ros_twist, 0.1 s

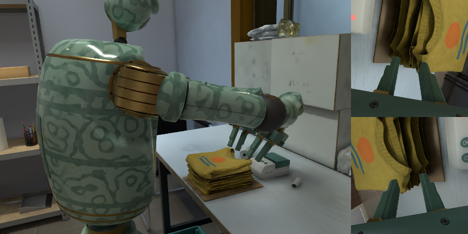R 506 -59 856, -54 18 -82, 84 0 -55, 33. L 506 66 854, -55 -17 -82, -83 1 56, 30. Base. Camera -57 -815 1228, 34 91 -24, 93 -36 -6

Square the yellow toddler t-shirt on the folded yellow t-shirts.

right_twist: {linear: {x: 0.005, y: 0.003, z: 0.001}, angular: {x: 0.00, y: 0.00, z: 0.00}}
right_gripper: {position: 0.033}
left_twist: {linear: {x: 0.000, y: 0.000, z: 0.000}, angular: {x: 0.00, y: -0.02, z: 0.04}}
left_gripper: {position: 0.030}
cmd_vel: {linear: {x: 0.000, y: 0.000}, angular: {z: 0.00}}
